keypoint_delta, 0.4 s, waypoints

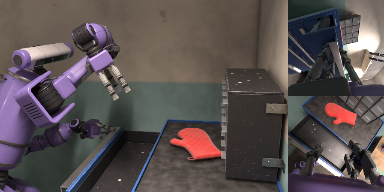R -110 274 1100, 46 89 4, 23 -7 -97, 74. L -195 587 1438, 87 -1 -49, -1 -100 0, 23. Camera 666, -1 26 96, 100 4 0

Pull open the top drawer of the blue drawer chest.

R538557532448525467472509489 L487498504500525501499479501
